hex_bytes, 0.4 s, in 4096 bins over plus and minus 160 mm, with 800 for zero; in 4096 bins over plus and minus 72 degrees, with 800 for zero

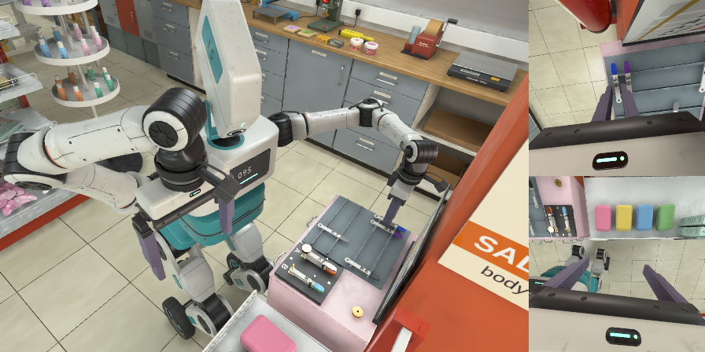R -94 478 338, 0 100 0, -72 0 -69, 128. L 433 754 669, 0 100 0, -60 0 -80, 20. Base. Camera 785, 4 67 74, 100 -6 0

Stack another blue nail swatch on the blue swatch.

8008008008008008000007FE7FF887800800800D72800800800
